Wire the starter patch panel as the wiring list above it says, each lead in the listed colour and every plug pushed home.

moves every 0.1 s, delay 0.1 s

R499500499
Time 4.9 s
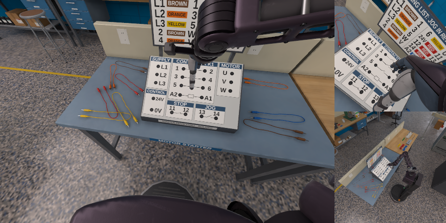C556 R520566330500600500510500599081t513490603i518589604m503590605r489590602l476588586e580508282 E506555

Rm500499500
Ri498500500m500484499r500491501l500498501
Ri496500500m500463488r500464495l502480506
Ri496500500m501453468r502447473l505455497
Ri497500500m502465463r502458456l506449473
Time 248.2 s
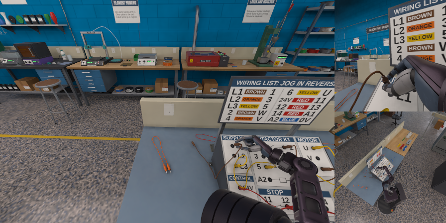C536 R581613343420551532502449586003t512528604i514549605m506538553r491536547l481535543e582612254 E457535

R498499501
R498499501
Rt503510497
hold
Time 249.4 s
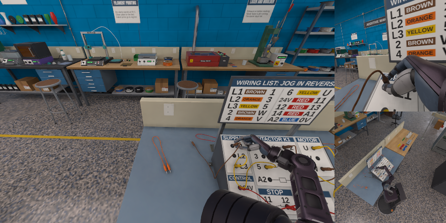C536 R581614345419553527503458591003t513528604i514549605m506538553r491536547l481535543e585610255 E457535

R499504502
hold
hold
hold
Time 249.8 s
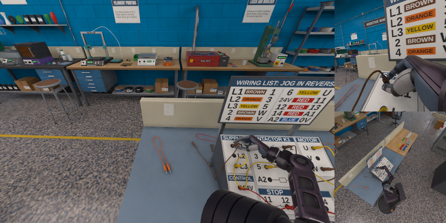C536 R581616345419553527503458591003t513528604i514549605m506538553r491536547l481535543e584611255 E457535

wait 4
R498501500
R497503501
R497504501
R498505502
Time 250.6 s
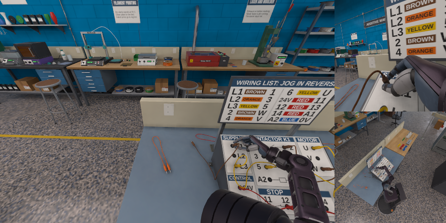C536 R581616345419553527503458591003t513528604i514549605m506538553r491536547l481535543e584611256 E457535

R499505503t503512496i501489496
R499505503499500500500t503514495i501487495
Rt504516495i502485494
Rt503518494i502483493
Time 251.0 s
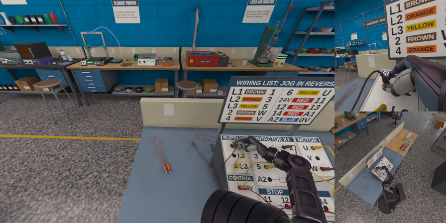C536 R581618346419553527503458591003t514528604i514549605m506538553r491536547l481535543e584611257 E457535

Rt503520492i503481491
R498501501t503520492i504480491
hold
R498501500t502511497i502490497
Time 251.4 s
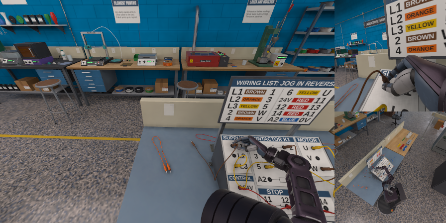C536 R581618346419553527503458591002t514529604i513548605m506538553r491536547l481535543e584611257 E457535

R498500499t499500500i500501500
R498499498t500498500i500502500
R498498499t500496500i499504500
R498495497501502496500t500492500i499508500m500500502r500500501l500500501
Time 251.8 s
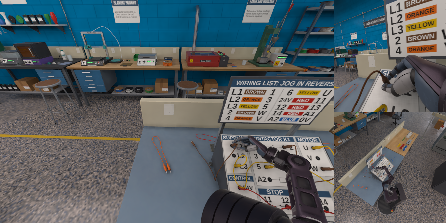C536 R581618346419553526503459591005t513527605i513551606m506538553r491536547l481535543e584611256 E457535

R498490494502506489500i499508500m500497504r500499504l500500503
R497486491503509484500i500505500m500499504r500499503l500499503
R496485490503510483500t499499500m500499506r500499505l501498505
R496489491503510483500m500500505r500499504l501498503
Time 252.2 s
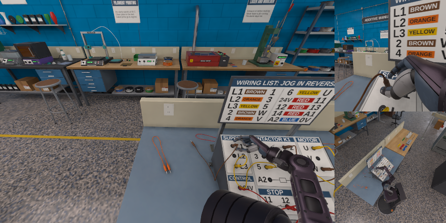C536 R581615344429562533504456590015t513520605i512558605m506536556r492535550l481535545e584610250 E457535

R496495493503510483500m499500505r500499504l501499502
R495500493503510482500m500500502r500500502l500500501
R495502493503510483500m500501501l500500502e496496478
R495503494504510483500r500500501
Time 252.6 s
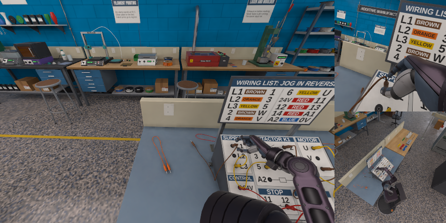C536 R580613341451575545505451587015t512520605i513559606m505536562r492534555l482533549e584608240 E457535

R495503494504509483500
R495503496503507487500m500500501
R497504498501504493500
R498506501
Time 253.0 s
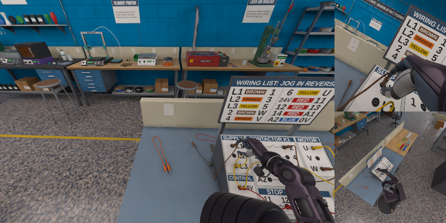C536 R580614339475581554504446584016t512520605i513560606m506537562r492534556l482533550e581609233 E457535

R499509504i500497500
R499512507
R499514508
R498516508
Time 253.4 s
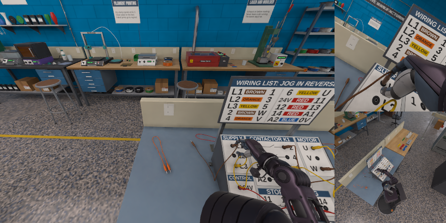C536 R580616341477580555505444583016t512520605i513560606m506537563r492534556l482533550e580610234 E457535

Ri500496499
R498509504i500495499
R498505502
R499501501i500493500
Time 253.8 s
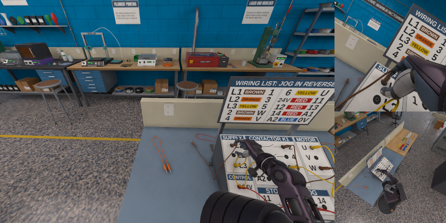C536 R580617342477580556505443582017t512520605i512562605m506537563r492534556l482533550e579611236 E457535

R499498500i501493500
R499495503
R498493507i501494499
R498493508
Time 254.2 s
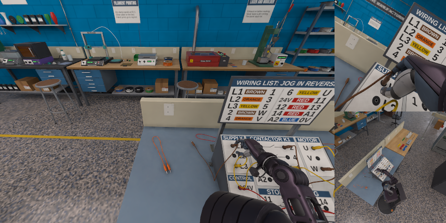C536 R580616341477581555505445583015t512520605i512558605m506537563r492534556l482533550e580610234 E457535

R498495505i500501500
Ri499504501
R499499500
hold
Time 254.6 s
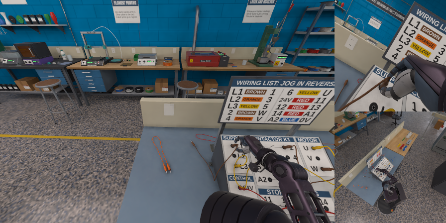C536 R580614343477581554505445584014t512520605i513556605m506537563r492534556l482533550e581610237 E457535

R498498499i500501500
R496487495500501500500
R494474490499502501500
R487461490498506504500
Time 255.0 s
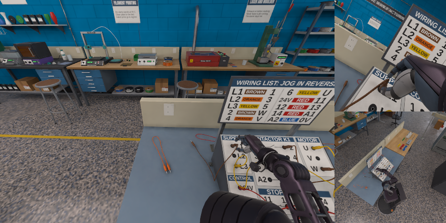C536 R579611342477581554505445584015t512520605i512558606m506537563r492534556l482533550e582609236 E457535

R481454494497510508500
R474453502497513509500
R470458510497513509500
R465472520497513510500
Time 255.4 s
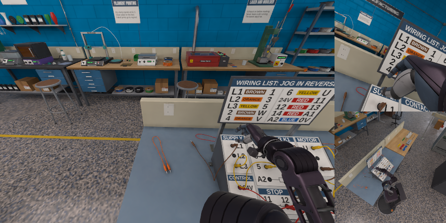C536 R572593341477581554522450584015t512520605i513558606m506537563r492534556l482533550e585607240 E457535

R463489527497513510500e510496552
R467510530497513510500e508492541
R472527530497513509500e504494531
R478538529497513509500e495504526
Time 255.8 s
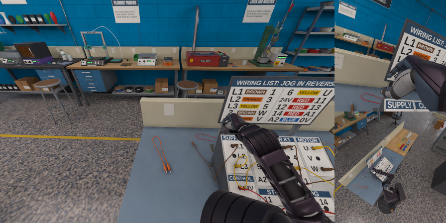C536 R559592351476580555544459580015t512520605i513558606m506537563r492534556l482533550e589606259 E457535

R481542528497513509500e486514524
R483545527497513510500e478522521
R484545525497513509500e473525519
R486546524497513509500e468527516
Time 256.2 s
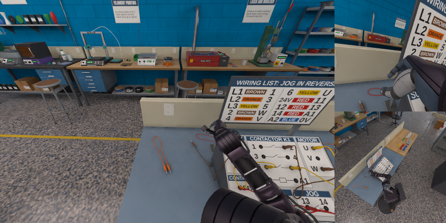C536 R551609362475579556563469572015t512520605i513558606m506537563r492534556l482533550e583610269 E457535

R487546523497513509500e462529514
R487548523497513509500e460527513
R487547523497513509500e462522514
R488547522497513509500e464517514
